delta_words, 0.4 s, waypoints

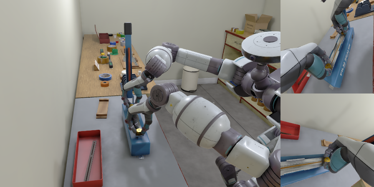R -27 601 1071, 1 100 -2, -91 2 42, 17, tips 22 41 152, 34 78 154, 8 80 154. L 13 600 844, 0 100 0, 85 1 -53, 18, tips 23 -40 153, 34 -80 155, 9 -76 153. Base. Camera 708, 1 45 89, 100 -3 0

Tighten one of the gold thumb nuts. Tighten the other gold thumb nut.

R up 1 away 1 tipaway 1 ccw 20 open 9t500494500i499505500m500504500 L up 1 away 1 ccw 19 open 9t499506500i500495499m500494500 B500500500
